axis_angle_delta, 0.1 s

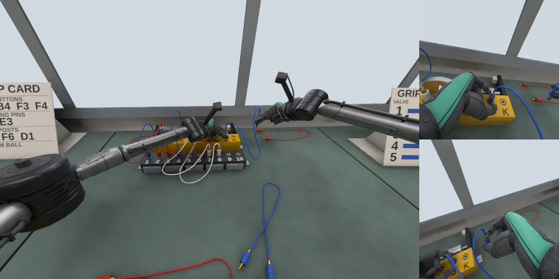R 714 -227 152, 42 55 -72, 80 -60 0, 4, tips 15 32 124, 16 57 125, 7 45 64, -10 42 57, -22 42 52. L 731 -95 76, 22 -72 -66, -97 -25 -5, 14, tips 15 -26 125, 15 -68 126, 7 -42 72, -10 -41 64, -22 -39 59. Base. Camera 191 -4 429, 81 -4 -58, -4 -100 1

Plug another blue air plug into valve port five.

right position: -0.9 2.9 0.0; rotation: -0.01 -1.00 0.06 0.5; gripper: 0.0; thumb: 0.1 0.7 -0.2; index: 0.1 -0.8 -0.3; middle: 0.0 0.0 -0.1; ring: 0.0 0.0 0.0; little: 0.0 0.0 0.0
left position: -0.1 0.5 1.5; rotation: -0.81 -0.19 -0.55 0.1; gripper: 1.4; thumb: 0.0 0.0 -0.1; index: 0.0 0.0 0.0; middle: 0.0 -0.1 0.1; ring: 0.0 0.0 0.2; little: 0.0 0.0 0.0
base: 0.0 0.0 0.0
